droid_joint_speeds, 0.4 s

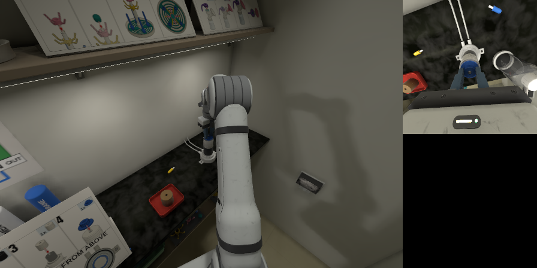R joints 19 36 84 0 59 150, 632 -196 175, 0 0 -100, 19 -98 0, 27. Torso joints 541. Base. Camera 3 116 726, 73 -31 -61, -39 -92 0

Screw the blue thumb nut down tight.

[0.00, 0.00, 0.00, 0.00, 0.00, 0.07, 0.62, 0.000, 0.000, 0.000, 0.000]
